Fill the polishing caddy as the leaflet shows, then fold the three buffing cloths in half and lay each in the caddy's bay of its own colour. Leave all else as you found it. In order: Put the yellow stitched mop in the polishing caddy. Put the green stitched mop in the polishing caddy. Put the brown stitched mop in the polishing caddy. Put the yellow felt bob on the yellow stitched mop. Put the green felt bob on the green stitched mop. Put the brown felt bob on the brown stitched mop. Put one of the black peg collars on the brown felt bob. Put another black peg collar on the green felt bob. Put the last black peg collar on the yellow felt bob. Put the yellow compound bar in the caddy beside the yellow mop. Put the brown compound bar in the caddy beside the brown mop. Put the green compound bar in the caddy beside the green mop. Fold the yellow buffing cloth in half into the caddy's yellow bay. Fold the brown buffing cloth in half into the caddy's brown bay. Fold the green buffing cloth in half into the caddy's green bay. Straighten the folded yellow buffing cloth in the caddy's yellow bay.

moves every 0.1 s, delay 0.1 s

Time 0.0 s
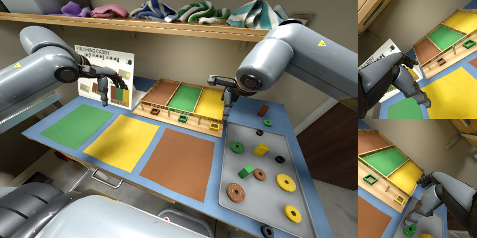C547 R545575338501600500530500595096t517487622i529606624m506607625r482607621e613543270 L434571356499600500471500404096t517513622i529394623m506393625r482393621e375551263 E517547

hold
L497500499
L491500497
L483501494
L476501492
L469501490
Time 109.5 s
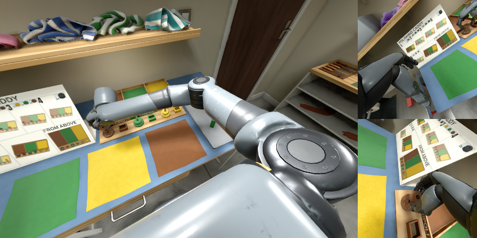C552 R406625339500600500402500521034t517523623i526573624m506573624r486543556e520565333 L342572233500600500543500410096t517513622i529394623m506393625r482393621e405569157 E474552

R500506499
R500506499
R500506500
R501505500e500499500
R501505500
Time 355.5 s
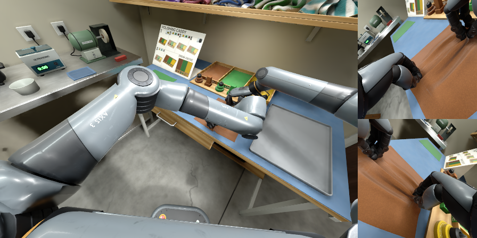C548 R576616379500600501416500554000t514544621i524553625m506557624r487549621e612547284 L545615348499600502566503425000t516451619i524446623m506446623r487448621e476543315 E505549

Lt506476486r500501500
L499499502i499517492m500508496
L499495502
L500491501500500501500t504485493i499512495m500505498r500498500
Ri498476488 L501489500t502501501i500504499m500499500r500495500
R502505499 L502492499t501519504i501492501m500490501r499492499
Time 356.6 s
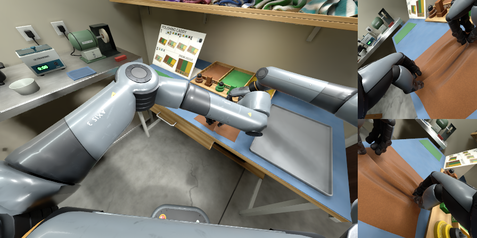C548 R576616379500600501416500554000t514544621i524553625m506557624r487549621e613547284 L545610348498600502566503425021t517472624i525434625m506434624r486435621e476541315 E505549

Lt500518500i502482500m500483500r498482501
Lt500519500i502482500m500482500r499484501
Lt500518500i502482500m500482500r498482500
Lr499485499
Lr499490499
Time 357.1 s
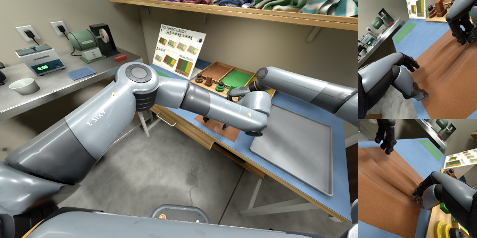C548 R576616379500600501416500554000t514544621i524553625m506557624r487549621e613547284 L545610348498600502566503425078t517500624i528406625m506406625r483409622e476541315 E505549

hold
L501503500m500499500
L501505500
L500507501
R501505500 L500507501
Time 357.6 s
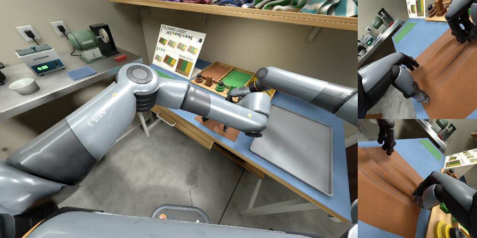C548 R576616379500600501416500554000t514544621i524553625m506557624r487549621e613547284 L545612348498600502566503425085t517504624i528403625m506402625r483402621e476542315 E505549

L500506500
L500505500
hold
hold
L501501501
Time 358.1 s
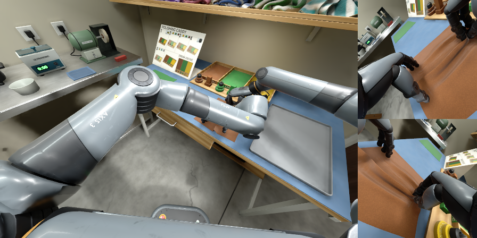C548 R576616379500600500416500554000t514544621i524553625m506557624r487549621e612547284 L545614348498600502566503425085t517504624i528403625m506402625r483402621e476543315 E505549

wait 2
L500501501
L500503501
hold
L501503500
L501504500
hold
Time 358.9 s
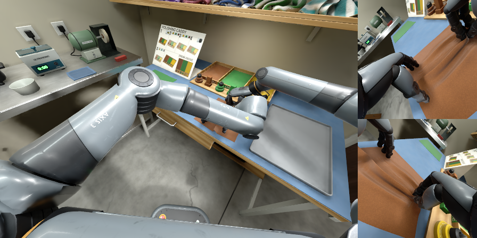C548 R576616379500600500416500554000t514544621i524553625m506557624r487549621e613547284 L545615348498600502566503425085t517504624i528403625m506402625r483402621e476544315 E505549

hold
Lt500501499
R502505499
Lt501501499
hold
L501503500499500500500t501500500
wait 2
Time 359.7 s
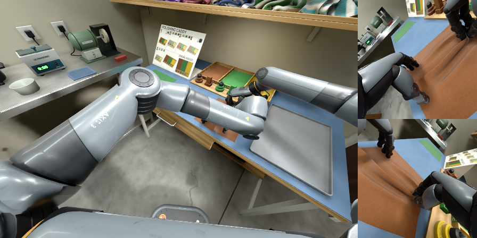C548 R576616379500600501416500554000t514544621i524553625m506557624r487549621e613547284 L545615348498600502566503425086t517505623i528402625m506402624r483402621e477544315 E505549

Lt500492501i500504500m500506501r500505500
hold
Lr501506500
Lt500493500i500504500m500501500r501506500
Lr501505500
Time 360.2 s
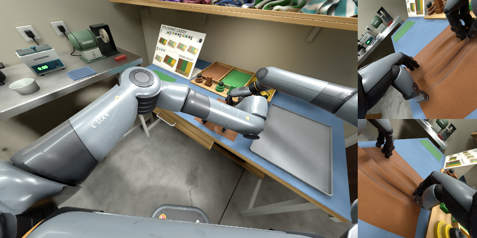C548 R576616379500600501416500554000t514544621i524553625m506557625r487549621e613547284 L545615348498600502566503425080t517501623i528406625m506402625r483408621e477544315 E505549

Lt500494500i500504500r500505500
Lt500493500i500504499m500501500r500505500
Li500504500r500505500
Lt500493500i500505500r500505500
R501505500 L500503501t500493500i499506500r500505500
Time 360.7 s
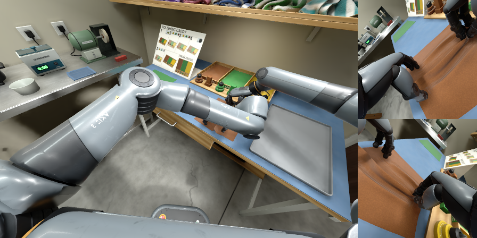C548 R576616379500600501416500554000t514544621i524553625m506557625r487549621e613547284 L546615348498600502566503425074t517497623i527411625m506401624r484416621e477544315 E505549

Lt500493500r500505500
Lt500493500r500505500
Li499506500r500505500
Lt501493500r500505500
Lr500505500
